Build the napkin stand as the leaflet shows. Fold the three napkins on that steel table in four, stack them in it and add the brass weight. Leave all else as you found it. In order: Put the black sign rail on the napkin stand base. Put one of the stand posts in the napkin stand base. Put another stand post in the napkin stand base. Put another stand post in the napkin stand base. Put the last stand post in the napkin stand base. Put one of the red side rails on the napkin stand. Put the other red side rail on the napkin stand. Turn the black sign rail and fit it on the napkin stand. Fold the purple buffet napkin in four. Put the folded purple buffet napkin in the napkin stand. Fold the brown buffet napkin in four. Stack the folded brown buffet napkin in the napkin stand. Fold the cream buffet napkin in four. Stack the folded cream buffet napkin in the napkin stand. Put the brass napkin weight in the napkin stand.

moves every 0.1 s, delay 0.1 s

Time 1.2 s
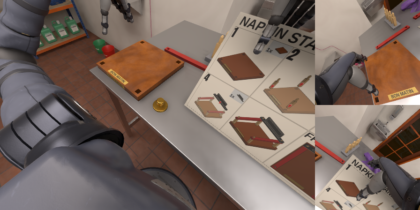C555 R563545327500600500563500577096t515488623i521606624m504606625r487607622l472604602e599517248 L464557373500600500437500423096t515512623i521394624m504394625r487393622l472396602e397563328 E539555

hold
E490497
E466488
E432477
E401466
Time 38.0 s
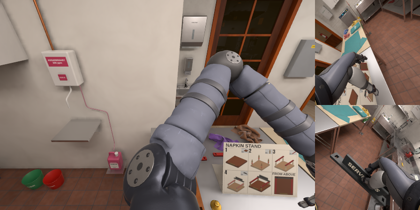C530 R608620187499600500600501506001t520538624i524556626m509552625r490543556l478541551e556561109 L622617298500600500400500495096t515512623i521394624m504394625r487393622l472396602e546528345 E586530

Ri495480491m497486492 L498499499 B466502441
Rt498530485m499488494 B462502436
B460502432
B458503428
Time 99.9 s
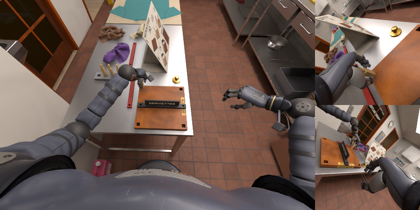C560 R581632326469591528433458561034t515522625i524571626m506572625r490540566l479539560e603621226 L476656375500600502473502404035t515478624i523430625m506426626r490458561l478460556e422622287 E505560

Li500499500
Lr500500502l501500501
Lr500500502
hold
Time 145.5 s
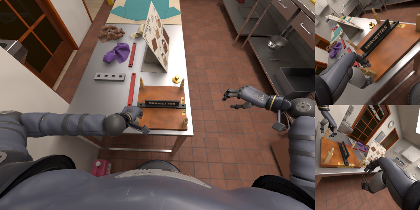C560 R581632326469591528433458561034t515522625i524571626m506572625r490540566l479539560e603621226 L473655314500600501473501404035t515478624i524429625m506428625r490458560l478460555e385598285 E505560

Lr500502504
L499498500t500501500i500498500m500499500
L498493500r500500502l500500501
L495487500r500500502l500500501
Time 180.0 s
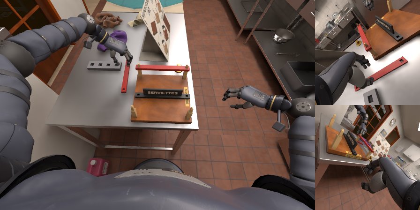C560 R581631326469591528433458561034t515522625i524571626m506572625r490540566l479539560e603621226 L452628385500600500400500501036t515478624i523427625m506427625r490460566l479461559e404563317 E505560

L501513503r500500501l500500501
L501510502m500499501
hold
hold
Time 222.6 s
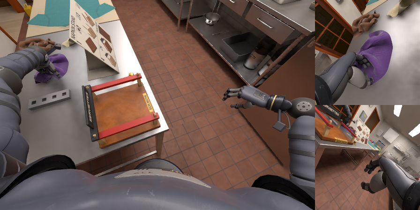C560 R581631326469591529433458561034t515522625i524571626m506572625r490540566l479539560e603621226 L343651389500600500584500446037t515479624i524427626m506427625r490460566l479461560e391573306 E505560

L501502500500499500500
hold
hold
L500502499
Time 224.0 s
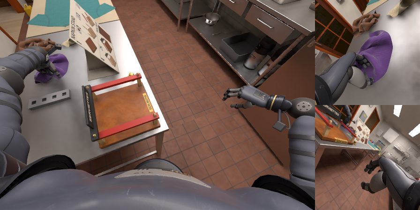C560 R581631326469591529433457561034t515522625i524571626m506572625r490540566l479539560e603621226 L343651390500600500585500447036t515479624i524428626m506427625r490460566l479461560e391573307 E505560

Lt500495500i500506500m500505500
Lt500496500i500506500m500505500
Lt500496500i500506500m500505500
Lt500496500i500506500m500505500
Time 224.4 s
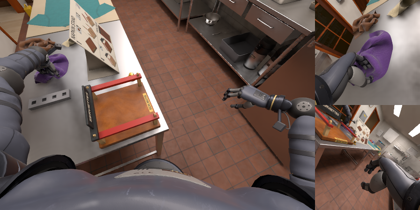C560 R581631326469591529433457561034t515522625i524571626m506572625r490540566l479539560e603621226 L343651390500600500585500447023t515473624i524436626m506434625r490460566l479461560e391573307 E505560

Lt500496500i500506500m500505500
Lt500496500i500506500m500505500
Lt500495500i500506500m500505500
Lt500495500i500507499m500505500
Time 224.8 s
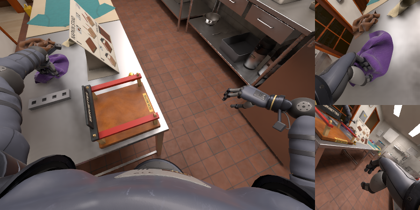C560 R581631326469591529433457561034t515522625i524571626m506572625r490540566l479539560e603621226 L343651390500600500585500447012t515469624i524443626m506440625r490460566l479461560e391573307 E505560

Lt500495500i500507499m500505500
Lt500495500i500506499m500505500
Lt500495500i500505499m500504500
Lt500494500m500505500
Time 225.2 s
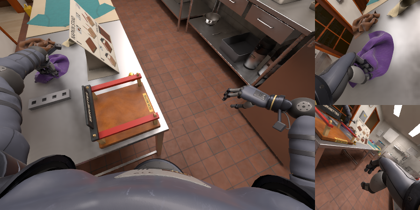C560 R581631326469591529433457561034t515522625i524571626m506572625r490540566l479539560e603621226 L343651390500600500585500447001t515464625i525449626m506446625r490460566l479461560e391573307 E505560

Li499504499m500505500
Lt500498499m500505500
Lt500493498i498502499m500502499
Lt501487497i498504499m499504498r500500498l500499499
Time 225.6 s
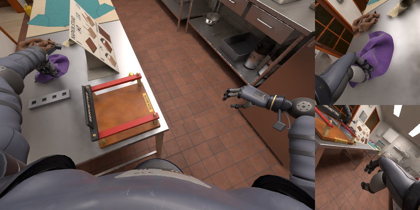C560 R581631326469591529433457561034t515522625i524571626m506572625r490540566l479539560e603621226 L343651390500600500585500447000t515464626i525451625m507450626r490460566l479461560e391573307 E505560

Lt502482495i498505498m499505497r500500497l501500497
Ll501500497
Lr500500497l501499497
Lr500500497l501500497
Lr500500497l500500498
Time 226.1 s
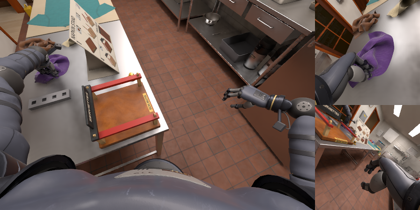C560 R581631326469590529433457561034t515522625i524571626m506572625r490540566l479539560e603621226 L343651390500600500585500447000t514462626i525450626m506450626r490460563l479461556e391573307 E505560

Lr500500497l500500498
Lr500500497l500500498
Ll500499498
Lr500499498l500499498
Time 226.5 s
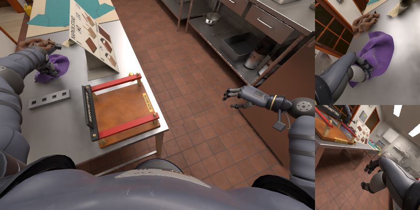C560 R581631326469590529433457561034t515522625i524571626m506572625r490540566l479539560e603621226 L343651390500600500585500447000t514462626i525450626m506450626r490460560l479460554e391573307 E505560

hold
Lr499499499l500499499
Lr499499499
Ll500499499
Lr500499499
Lr500499499
Lr500498499
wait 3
L499499499
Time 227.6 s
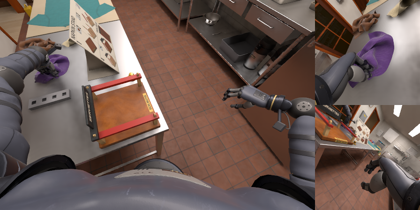C560 R581631326469590529433457561034t515522625i524571626m506572625r490540566l479539560e603621226 L343651390500600500585500447000t514462626i525450626m506450626r490457556l478458551e391573307 E505560

L499495499
L500490499
L501485499
L500482499e491484495
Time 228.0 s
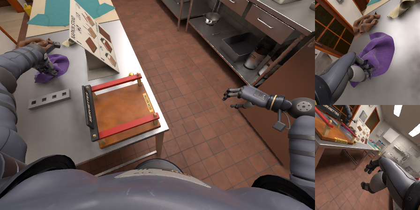C560 R581631326469591529433458561034t515522625i524571626m506572625r490540566l479539560e603621226 L343648389500600500585500447000t514460625i524451625m506450626r490457556l478458551e389571305 E505560

L501483499e493482496
L501484499e493484495
L500484499e493488494
L500487499
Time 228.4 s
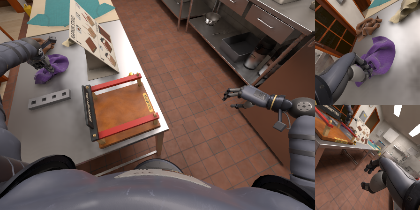C560 R581630326469591529433458561034t515522625i524571626m506572625r490540566l479539560e603621226 L343640389500600500585500447000t514460625i525451625m506450626r490457556l478458551e385563303 E505560

L501490499
hold
hold
hold
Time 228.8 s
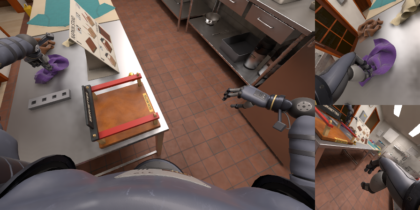C560 R581631326469591529433458561034t515522625i524571626m506572625r490540566l479539560e603621226 L343637388500600500585500447000t514460625i525451625m506450626r490457556l478458551e383561302 E505560

hold
hold
L501500501
hold
hold
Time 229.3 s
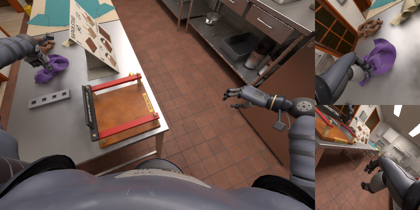C560 R581631326469591529433458561034t515522625i524571626m506572625r490540566l479539560e603621226 L343637389500600500585500447000t514460625i525451625m506450626r490457556l478458551e384561302 E505560

hold
hold
R500497500 L500491499501502501500
R500494500 L501481499502503502500
R500491499 L501470498502504503500
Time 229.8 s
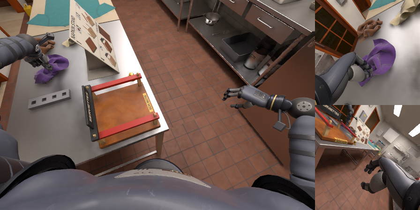C560 R581630326469591528433458561034t515522625i524571626m506572625r490540566l479539560e603620226 L344636388499600500584501446000t514460625i525451625m506450626r490457556l478458551e383560301 E505560

R501489499 L502463497503505503500
R501487500 L502460496503506504500
R500487500 L502460497503506504500
R500488500 L502461497503506503500e488485482
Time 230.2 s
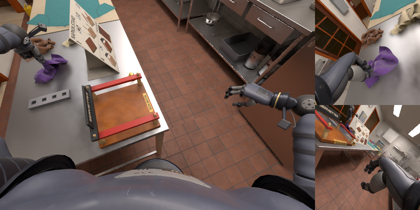C560 R581626326469591529433458561034t515522625i524571626m506572625r490540566l479539560e605619227 L344621388494600504580507440000t514460625i525451625m506450626r490457556l478458551e376552293 E505560

R500488500 L502461497503506503500e490485483
R500488500 L502460497503506504500
R500488500 L503460496503506504500
R500488500 L504460495504507504500
